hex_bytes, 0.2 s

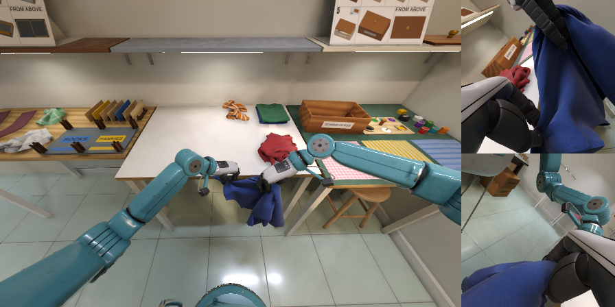R 121 472 276, -18 98 -3, -97 -18 -16, 0, tips -4 50 117, 19 33 118, 7 53 128. L 5 520 349, 14 99 8, -87 16 -46, 0, tips 2 -38 123, 20 -44 123, 7 -54 127. Base. Head -1 46. Camera 1339, 0 72 70, 100 0 0

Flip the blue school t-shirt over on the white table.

80B7F27F9800800800FFF8008008008008008008008008008127FE7FC800800800FFF800800800800800800800800800800800800800800
